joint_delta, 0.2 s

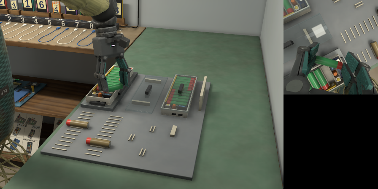R joints 132 17 67 119 -68 -76 -46, 559 61 89, 20 -18 -96, -69 -72 -1, 64. Torso joints 458. Camera 880 -876 541, -22 87 -44, 97 25 1

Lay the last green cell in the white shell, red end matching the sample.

R500506496485570512632490
